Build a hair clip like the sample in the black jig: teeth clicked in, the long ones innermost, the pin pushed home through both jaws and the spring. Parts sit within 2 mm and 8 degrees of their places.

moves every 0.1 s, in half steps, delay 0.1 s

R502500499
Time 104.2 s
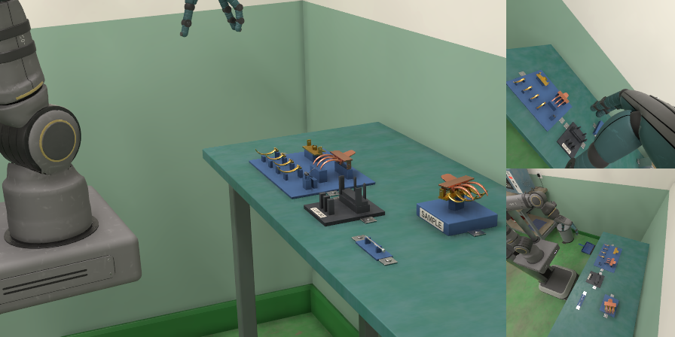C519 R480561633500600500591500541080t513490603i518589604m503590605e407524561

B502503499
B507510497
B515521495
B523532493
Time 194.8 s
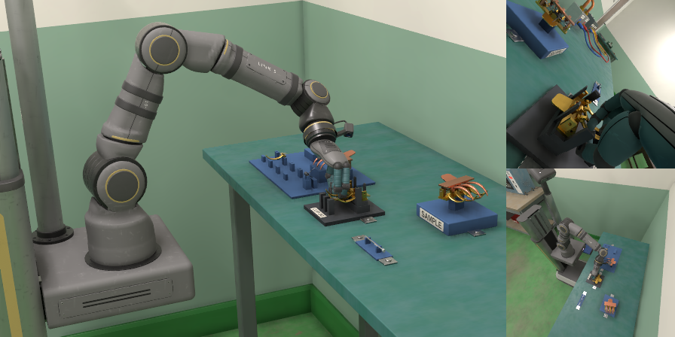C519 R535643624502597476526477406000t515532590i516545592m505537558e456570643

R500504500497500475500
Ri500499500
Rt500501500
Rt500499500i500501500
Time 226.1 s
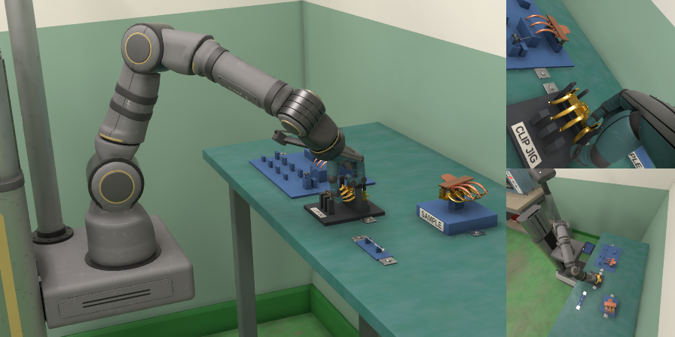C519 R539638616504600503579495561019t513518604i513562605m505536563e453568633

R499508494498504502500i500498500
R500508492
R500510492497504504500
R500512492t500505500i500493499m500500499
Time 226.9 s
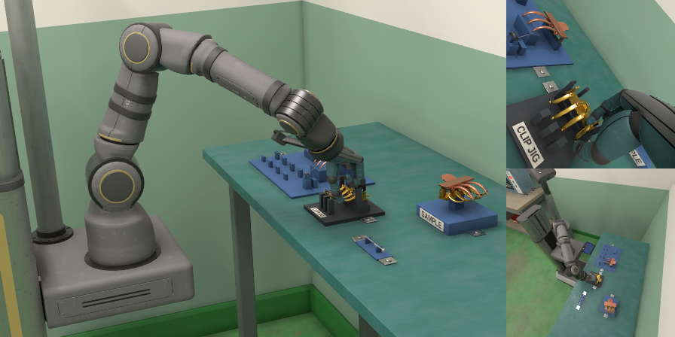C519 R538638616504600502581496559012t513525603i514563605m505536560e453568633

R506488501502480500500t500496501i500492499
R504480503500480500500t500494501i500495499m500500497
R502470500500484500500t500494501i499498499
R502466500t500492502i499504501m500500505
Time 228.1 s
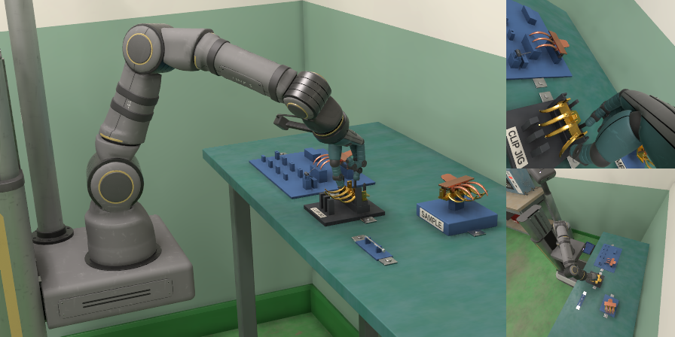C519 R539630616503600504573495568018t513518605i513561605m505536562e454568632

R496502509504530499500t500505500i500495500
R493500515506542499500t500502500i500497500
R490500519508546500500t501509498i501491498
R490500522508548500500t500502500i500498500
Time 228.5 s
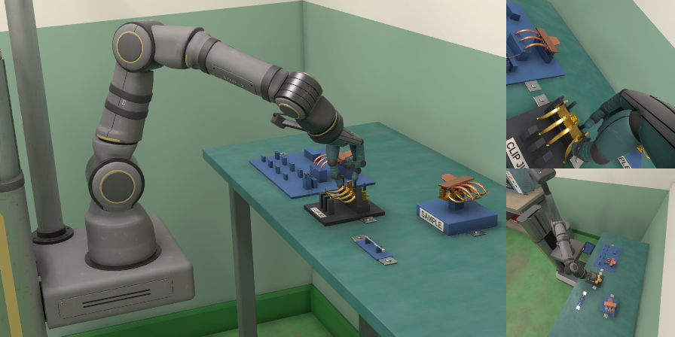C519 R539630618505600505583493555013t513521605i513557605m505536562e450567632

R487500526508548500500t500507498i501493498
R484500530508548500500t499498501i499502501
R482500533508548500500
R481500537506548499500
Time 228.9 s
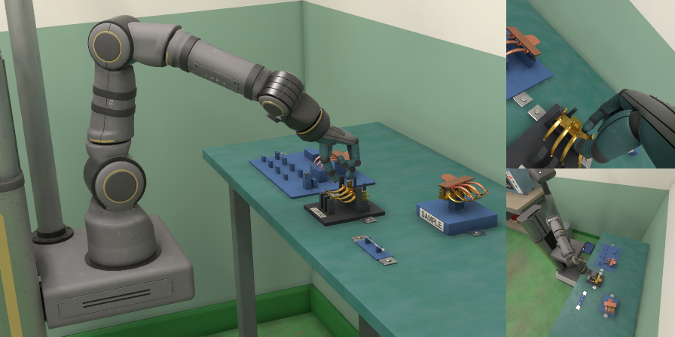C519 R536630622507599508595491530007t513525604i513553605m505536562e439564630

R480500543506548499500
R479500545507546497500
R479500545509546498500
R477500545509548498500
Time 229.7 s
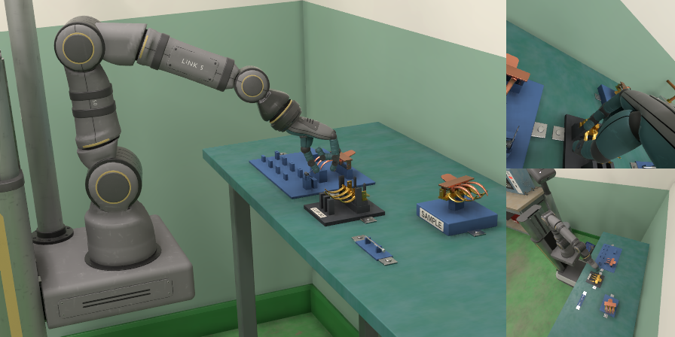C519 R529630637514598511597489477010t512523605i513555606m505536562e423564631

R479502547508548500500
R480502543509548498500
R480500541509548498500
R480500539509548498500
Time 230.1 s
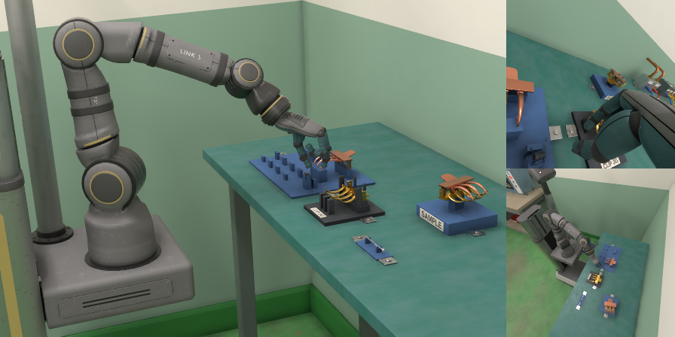C519 R526631644518598511587490451010t512523605i513555606m505536562e420565637

R483500535509548498500
R486504532509548498500
R487510528508548500500
R490514522508548500500
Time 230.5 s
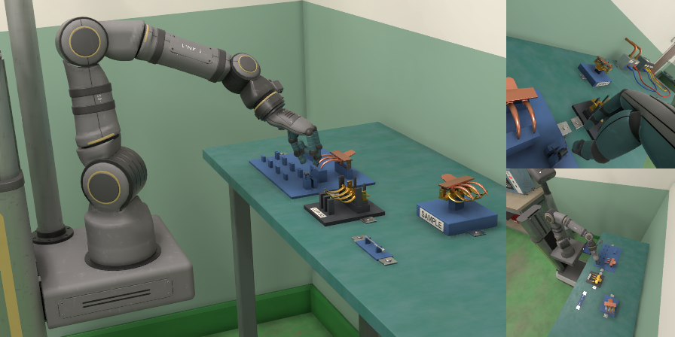C519 R523631650522597510570491429010t512523605i513555606m505536562e421565640

R491516517508548500500
R496518511508548500500
R497518507508548500500
R499516504508548500500
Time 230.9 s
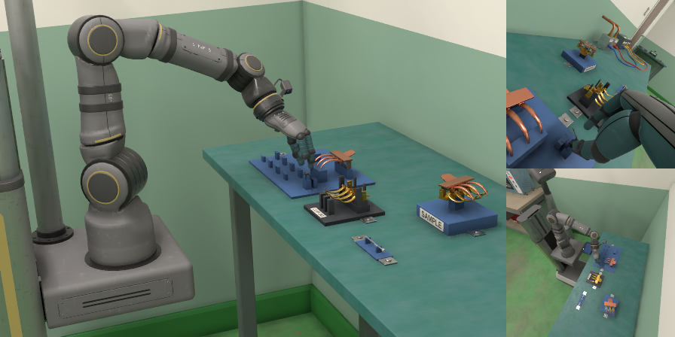C519 R522634653525596507545495411010t512523605i513555606m505536562e430564639

R500512502508544500500
R502506500506532499500
hold
hold
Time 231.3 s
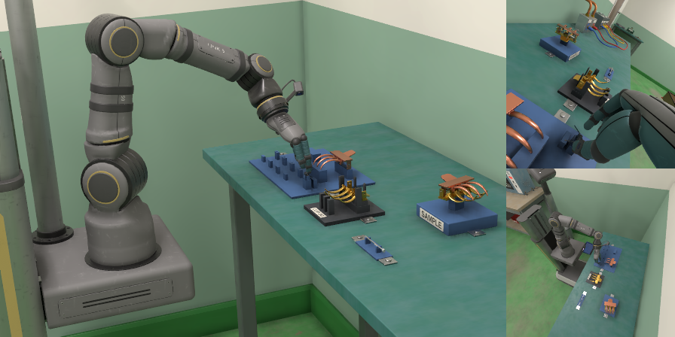C519 R522635654527596506527498404010t512523605i513555606m505536562e436564637

R500500498
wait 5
R502500498
hold
hold
R503482494
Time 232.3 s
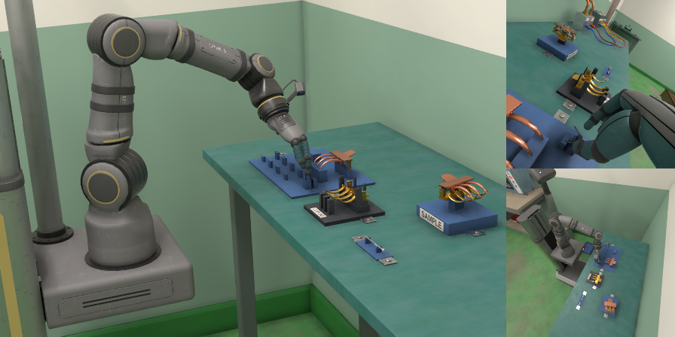C519 R522636653527596506526498403010t512523605i513555606m505536562e437564637

R507466487
R522458461
R537466436
R552478410
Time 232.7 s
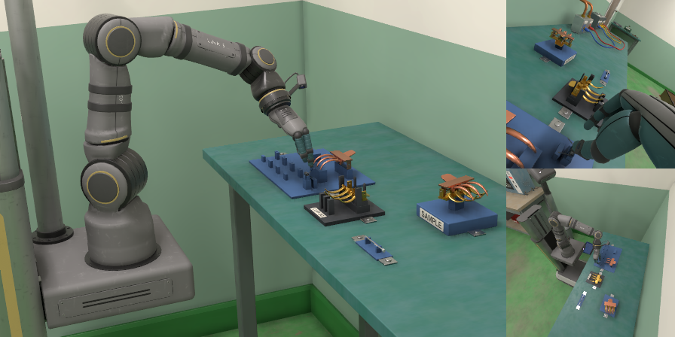C519 R523631650527596506526498403010t512523605i513555606m505536562e435564638

R557490401
R552496406
R543500421498498500500t500498500i500502500
R530500449496486501500t500496500i500504500
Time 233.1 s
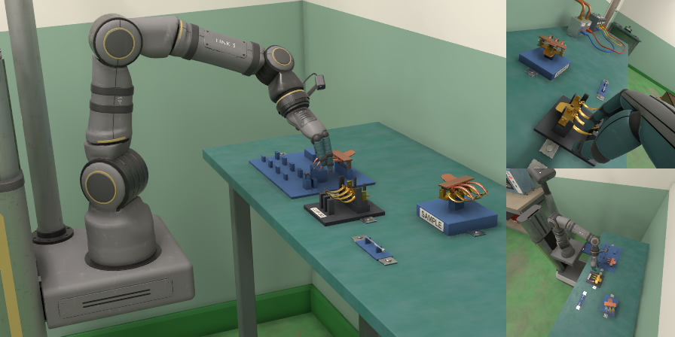C519 R532629635527596506526499403010t512523605i513555606m505536562e437564636

R519502475493470503500
R510502492491458504500
R506502499489454506500
R504502501489452506500
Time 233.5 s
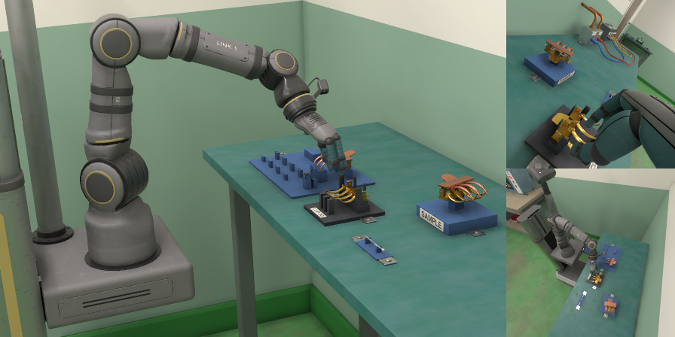C519 R535629630524597506544495410016t512519605i513559606m505536562e436564635

R504504501489452506500
R504504499489452506500
R504504499489452506500
R502504498489452506500
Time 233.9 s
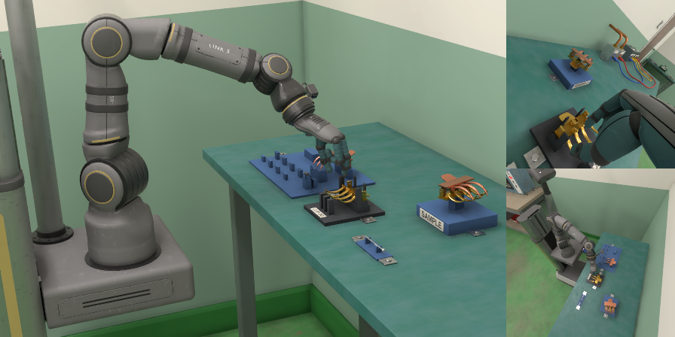C519 R535630630519598506564492424016t512519605i513559606m505536562e433564636

R502504500489452506500
R502504500489452506500
R502506500491452506500
R502504500491452506500
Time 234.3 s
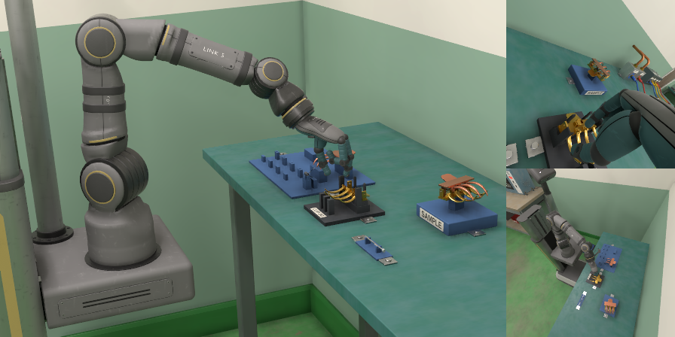C519 R535631630514599504583491445016t512519605i513559606m505536562e431564636

R502504500489452506500
R502504500489452506500
R502504498489454506500
R502504498491460504500
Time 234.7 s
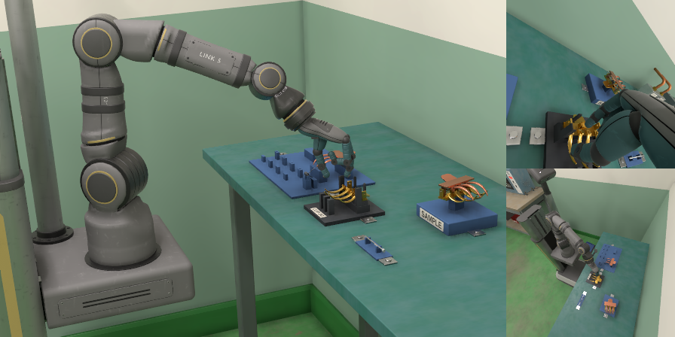C519 R535631630509600501596492473016t512519605i513559606m505536562e430564635

R502504500493468505500
R502504500495480503500
R502504500
hold
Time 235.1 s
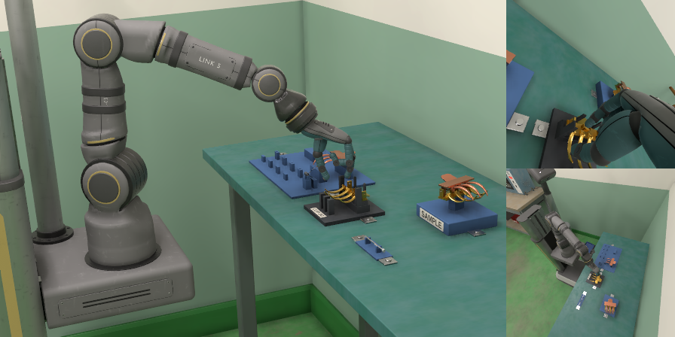C519 R535632630507600499599493487016t512519605i513559606m505536562e431564634

hold
hold
R500510500
R500518502
R500522502
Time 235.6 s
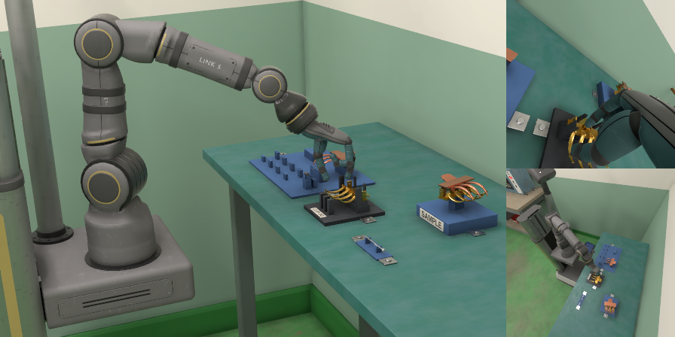C519 R535633630507600499599493487016t512519605i513559606m505536562e431564634

R500522502500498500500
R500516500500492498500
R498512500500486498500
R498508498500484498500
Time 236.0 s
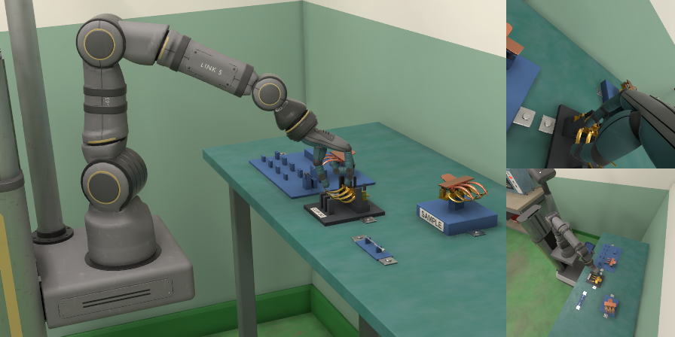C519 R535637630507600499599493491016t512519605i513559606m505536562e432564634

R498508498500486500500
R498508500500490502500
R498508502500492502500
R498508502
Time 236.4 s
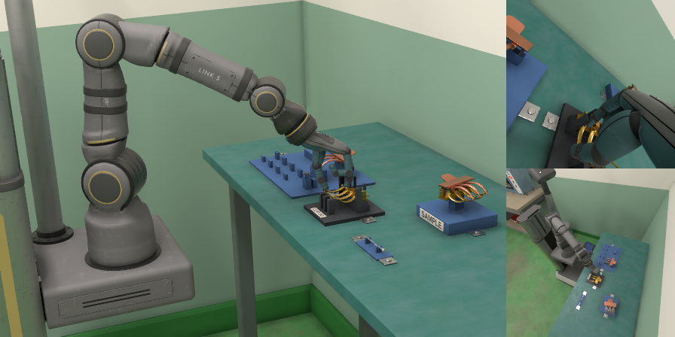C519 R534638630507600499600493498016t512519605i513560606m505536562e432564633

R498508502502496502500
hold
hold
Ri501497500
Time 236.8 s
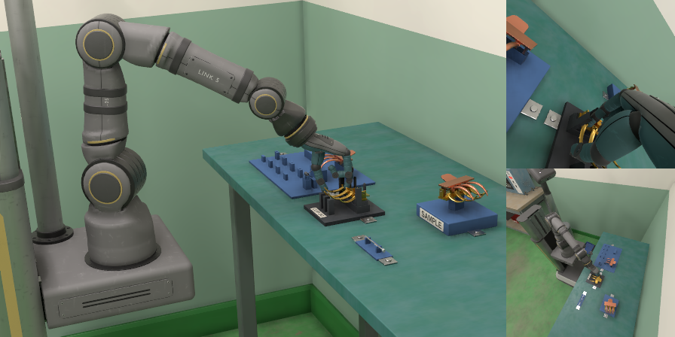C519 R534638630507600500600493499017t512519605i512561606m505536562e432564633

Ri501497499
Ri501496499
hold
hold
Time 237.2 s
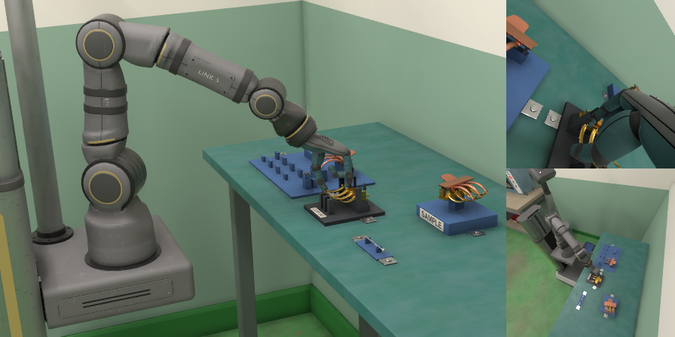C519 R534638630507600500600493499017t512519605i512561605m505536562e433564633

R497506504499498504500i501496500
R497508504499496504500i502496500
R495510505
R495512505499494504500i502495500
R493512507i502494500
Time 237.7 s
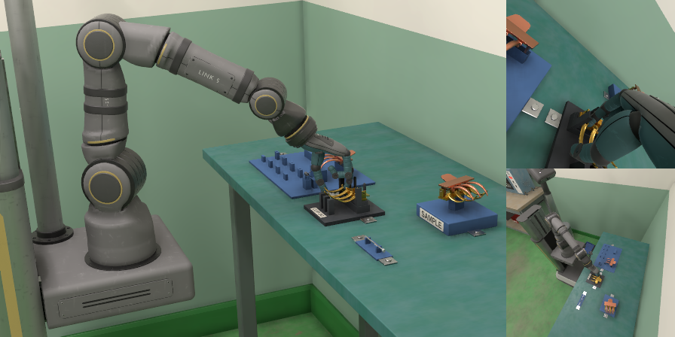C519 R534638630507600500600493500017t512519605i512562605m505536562e433564633

R493514507
R495516507501496506500i502492499
R495516507
Ri503490499
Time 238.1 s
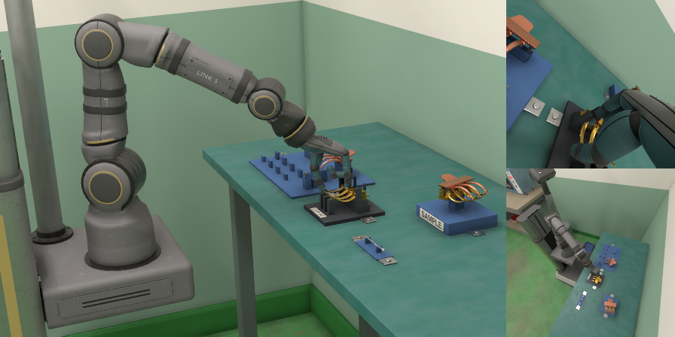C519 R533638630506600500600494502018t512519605i512563605m505536562e432564633

Ri503489499
Ri503488499
hold
Ri503487498
Ri504486498
Ri504485498
R495516505
R495518505i503484497
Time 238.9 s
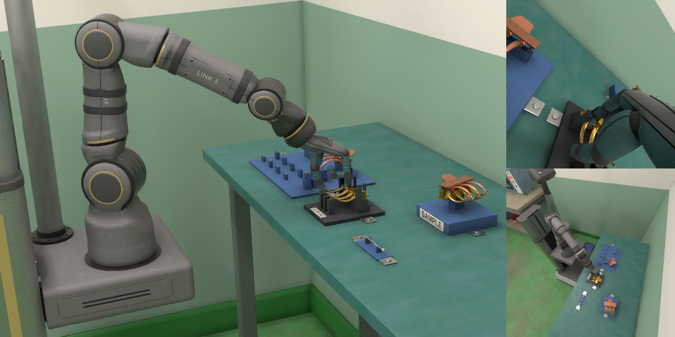C519 R534638630506600500600494502018t512519605i512563606m505536562e432564633

R497518504i503484497
hold
R499518504i503484497
R499520506
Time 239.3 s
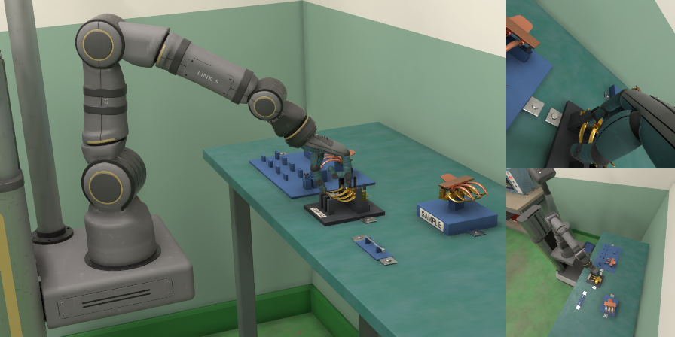C519 R534638630507600500600493502017t513519605i513561605m505536562e433564633

Ri503484496
R495520507t500501499
R491520506
Rt500502499
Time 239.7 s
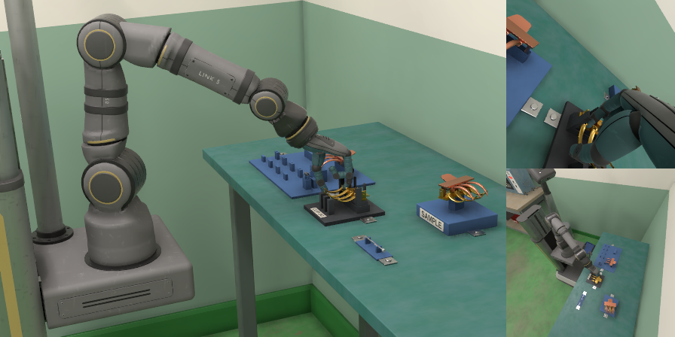C519 R534638630507600500600493502016t513518605i513558605m505536562e433564633

Rt500501500i502490499
Rt500505499i501493499
Rt500510498i501490498m500500498
Rt501514497i502486497m500500497
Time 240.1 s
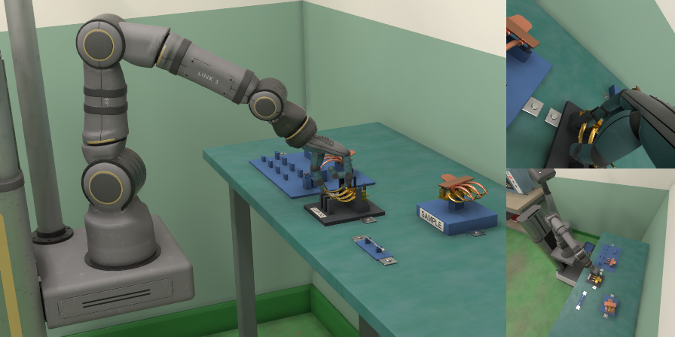C519 R534638630507600500600493502015t514520604i512560605m505536562e433564633

Rt500510498i502487497
Rt499503499i502489498m500500497
Rt499497501i502491499m500500497
R495522505t499494502i501494500
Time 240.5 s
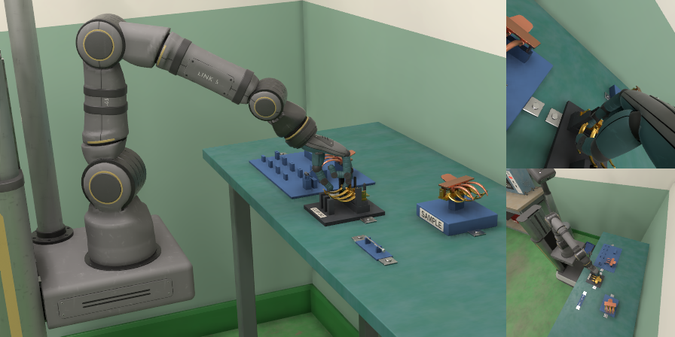C519 R534638630507600500600493502004t514531602i512559605m505536559e433564633

Rt499494502i501495500m500500498
R497524506t499495501i501495500m500501499
R499516508500504508500i501496500m500501500
R503506507500510510500t500496501m500500502
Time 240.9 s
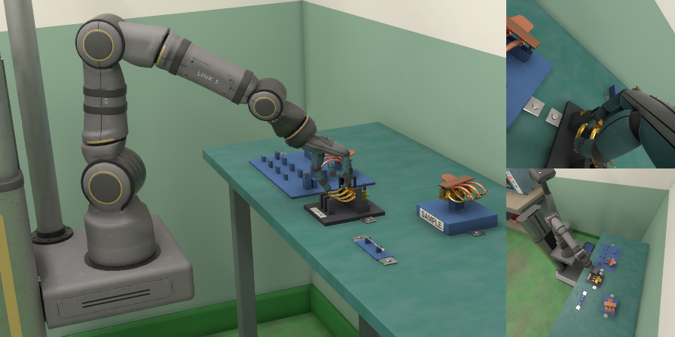C519 R534638630507600500600493502009t513527603i512560605m506537556e433564633

R505500505499514508500t500496501m500500503
R507494503500516502500t500496501i501497500
R507488503500520498500m500500502
R508482501500522498500t500496500i501500500m500500502
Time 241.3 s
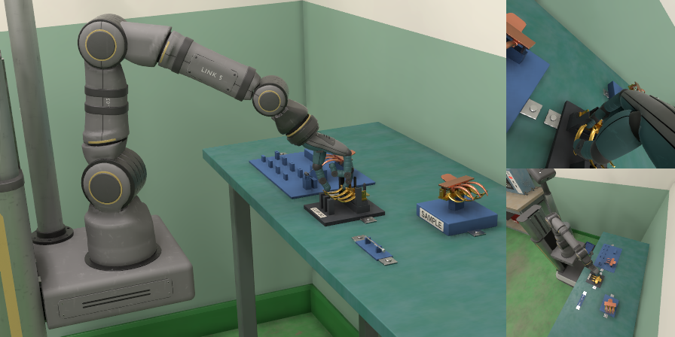C519 R534638630504600500600496496011t513524604i512558605m506537558e433564633

R506474501500518500500t500498500i500499500
R504468499t500498500i500501500
R503472496501492504500t500498500m500500501
R501480492503474507500t500496500i500504500m500500502
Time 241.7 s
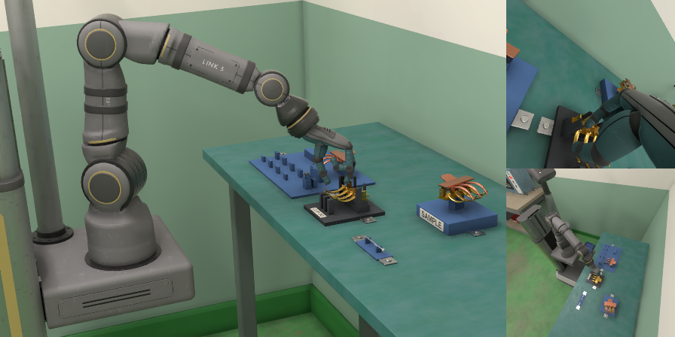C519 R535634630505600499599495485014t513521604i513558605m506537560e432564634

R502488490504460509500t500494500i500506500
R504490489504454509500
R505490487504454509500
R505490485504454511500
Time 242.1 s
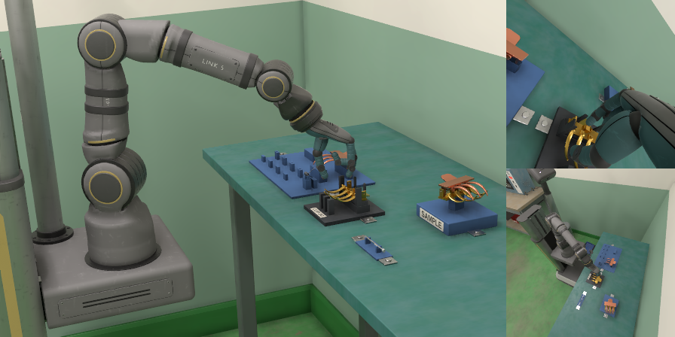C519 R535631629500600502600500503021t513516604i513563605m506537562e434564633

R505490485504452511500
R505490485504452509500
R505494485506452509500
R503500486506454509500
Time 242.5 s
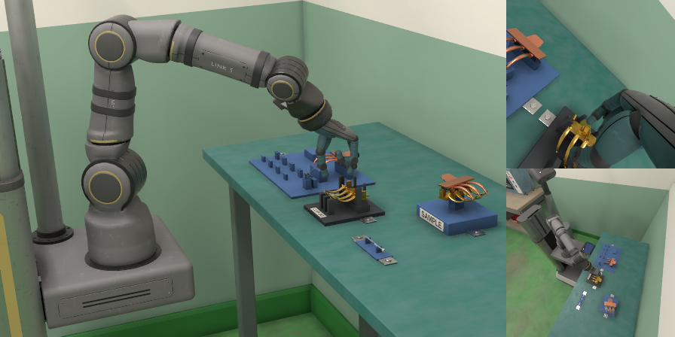C519 R536629626493600503594505532023t513515604i513564605m506537562e441565630

R504506491504454511500
R503510494504456511500
R502512498502466509500
R500512498
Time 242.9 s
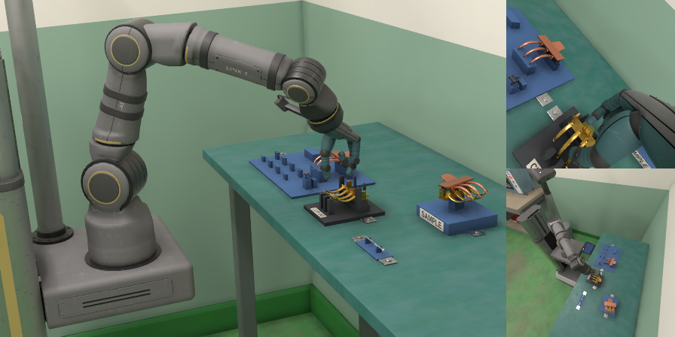C519 R536630625486599504582509556023t513515604i513564605m506537562e449567628

R500516500
R500520500
R500524500
R500522500
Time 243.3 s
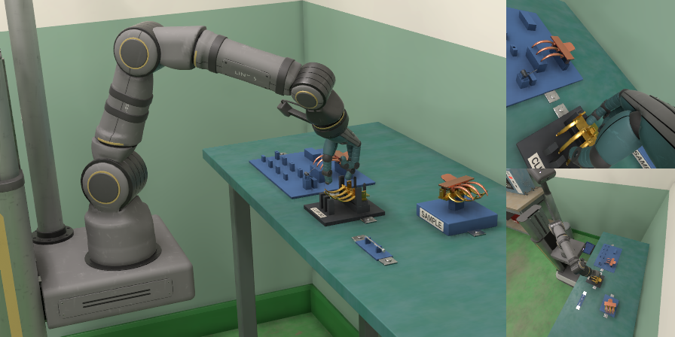C519 R536633625485599503579510560023t513515604i513564605m506537562e451567627

R500516500500504500500
R500512498500506500500
R500508498500508500500
R498508498500506502500
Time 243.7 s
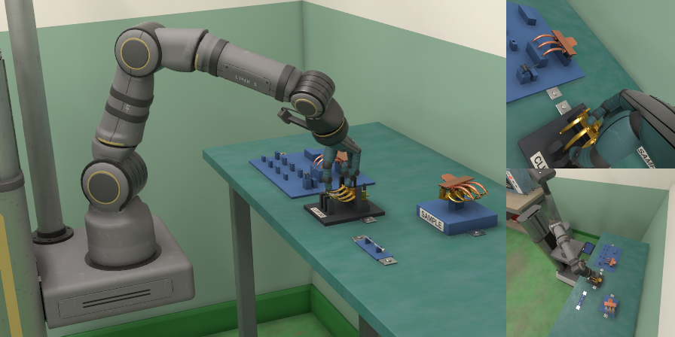C519 R536636625485599504580510559023t513515604i513564605m506537562e451568627

R500506498500506502500
R500504498
hold
Rt500499501
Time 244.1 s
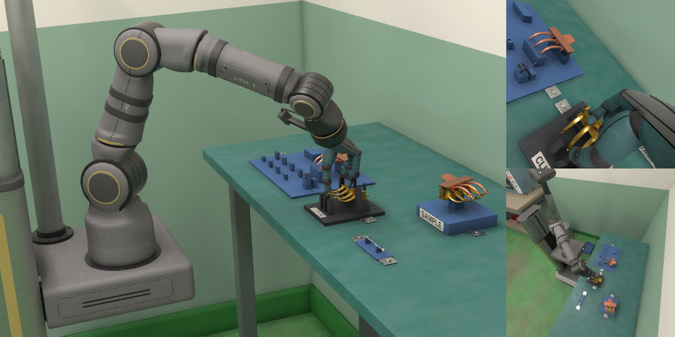C519 R535636625484599504582510556023t513515604i513564605m506537562e451567627

hold
hold
R500506498
R499508496498502502500i499500501
R499512494497504504500
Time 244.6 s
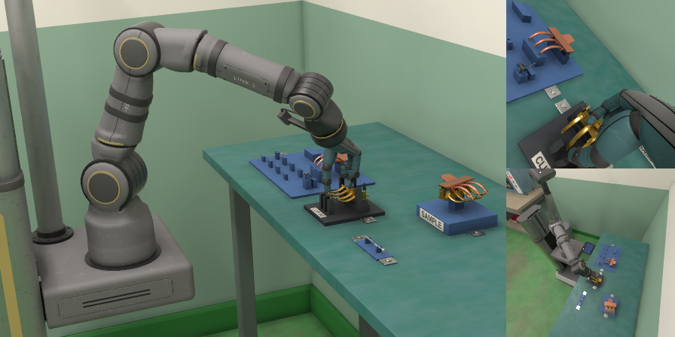C519 R535636625485599504582510556024t512514605i513565605m506537562e451567627

R497514493497506506500i499499501
R497518493497506506500
R498520491497506506500i499499500
R496522491
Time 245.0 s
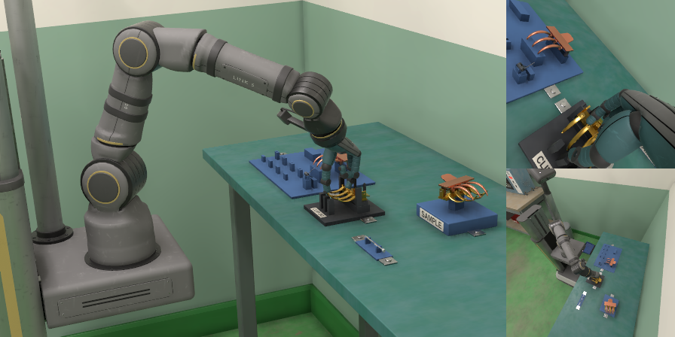C519 R535636624484599504583511554024t513514605i513565606m506537562e450567627

R496524491495504507500i499498500
R496526491
R497526493
R499528494i499496500
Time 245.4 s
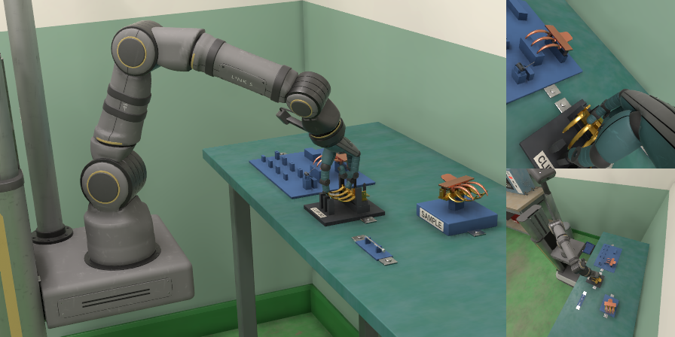C519 R535636624484599504584512553025t512514605i513567606m506537562e450567628

R500530492
R498530491i499495500
R496530489i499496500
R498522491499498506500i499496500
R501514494499496504500
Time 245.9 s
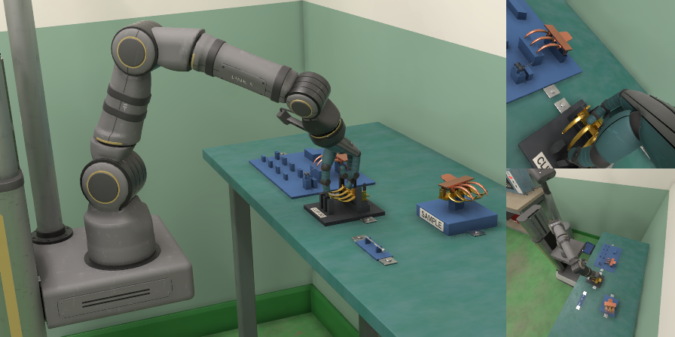C519 R535636624485599504584511553025t512514605i513565605m506537562e450567627

R502506498500492502500
R504502501500490502500i498495500
R504494503500490502500i499495500
R504484503500490500500
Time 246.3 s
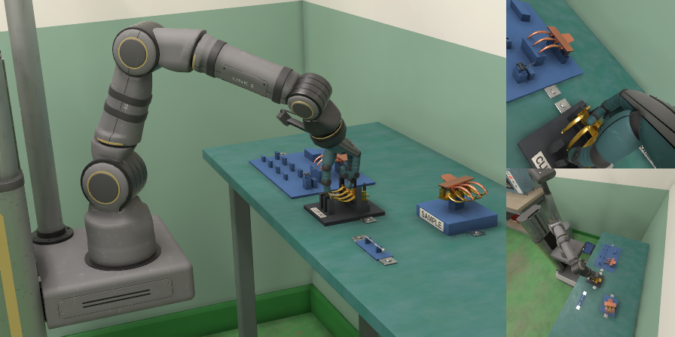C519 R535636625485599504582510556024t512514605i512564605m506537562e450567627

R502474502500492500500
R500470500i501500500
R500476500i500503500
Ri500503500
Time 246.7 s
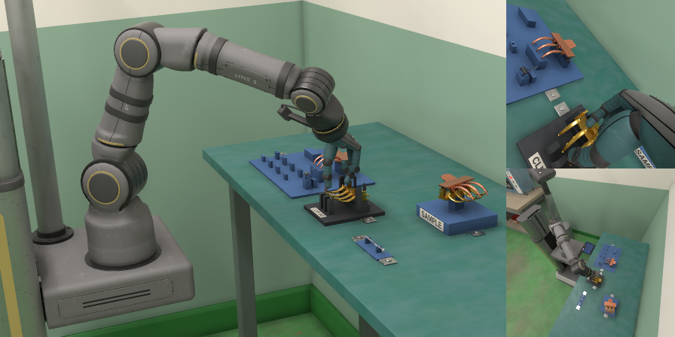C519 R536633625485599503579510560022t512514605i512561605m506537562e451567627

Ri500503500
hold
hold
hold
R501502486496494497500t500506500i500495500
